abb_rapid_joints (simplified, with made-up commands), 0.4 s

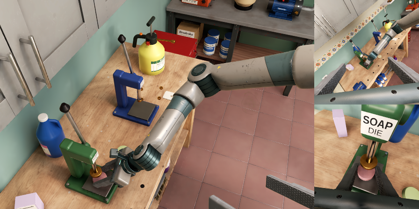R joints 47 42 -71 85 13 -63 -97, 754 -390 57, 64 -29 -71, -41 -91 0, 51. L joints 64 26 -28 138 -101 88 6, 478 2 557, 32 -80 -50, -94 -19 -29, 128. Torso joints 800. Camera 685 183 1031, -17 -66 -73, -97 26 0
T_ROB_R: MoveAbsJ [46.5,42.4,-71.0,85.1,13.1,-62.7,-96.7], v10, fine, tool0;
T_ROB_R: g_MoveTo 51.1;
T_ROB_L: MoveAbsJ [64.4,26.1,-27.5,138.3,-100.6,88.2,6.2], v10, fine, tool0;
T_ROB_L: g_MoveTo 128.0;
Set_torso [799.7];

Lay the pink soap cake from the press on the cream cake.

T_ROB_R: MoveAbsJ [44.5,46.0,-70.8,97.8,11.5,-70.9,-93.3], v150, fine, tool0;
T_ROB_R: g_MoveTo 41.2;
T_ROB_L: MoveAbsJ [64.5,26.1,-27.5,138.3,-100.6,88.2,6.2], v10, fine, tool0;
